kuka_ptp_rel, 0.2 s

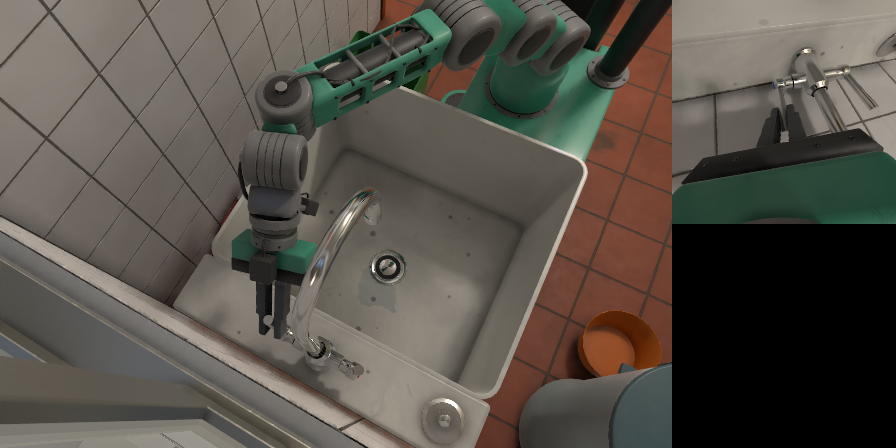R joints 28 48 -3 44 -47 45 10, 790 -171 968, 67 23 -70, -21 97 12, 13. Torso joints 339. Camera 830 17 1720, -28 -23 -93, -48 88 -7

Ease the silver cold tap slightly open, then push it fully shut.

PTP_REL {A1 -0.03, A2 0.46, A3 -0.19, A4 -0.47, A5 -0.12, A6 0.16, A7 0.23}
GRIP(0.3)
